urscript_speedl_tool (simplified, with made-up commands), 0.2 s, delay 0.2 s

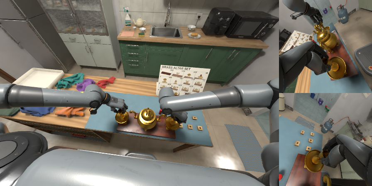R 232 566 230, 0 100 0, 89 0 -46, 22, tips 16 27 123, 25 67 124, 6 64 124, -13 41 59. L -128 566 276, 0 100 0, -100 0 -8, 22, tips 17 -27 123, 25 -65 125, 6 -65 124, -13 -41 59. Base. Camera 772, 0 80 60, 100 0 0

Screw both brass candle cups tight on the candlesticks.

right: speedl(in_tool([0.000, 0.000, 0.000, 0.00, 0.00, 0.00]), a=5)
right: rq_move(237)
right: set_thumb([0.002, 0.008, -0.005])
right: set_index([0.000, 0.000, 0.000])
right: set_middle([0.000, 0.000, 0.000])
right: set_ring([-0.001, 0.005, -0.004])
left: speedl(in_tool([0.000, 0.000, 0.000, 0.01, -0.01, 0.97]), a=5)
left: rq_move(236)
left: set_thumb([0.000, -0.009, -0.005])
left: set_index([0.000, 0.000, 0.000])
left: set_middle([0.000, 0.000, 0.000])
left: set_ring([0.000, 0.000, 0.000])
set_base([0.000, 0.000, 0.00])
